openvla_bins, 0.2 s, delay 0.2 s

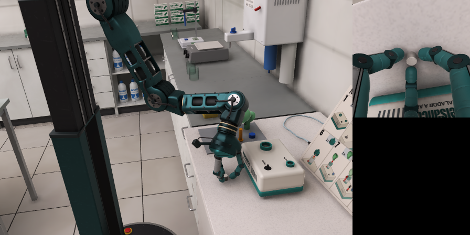R 162 188 1048, 7 89 46, 61 -40 68, 25, tips 0 -21 153, 18 10 153, -18 10 153. Base. Camera 682, -7 -89 -46

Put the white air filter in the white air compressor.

128 128 128 128 128 128 0 128 130 128 126 127 128 130 127 128 128 128 128
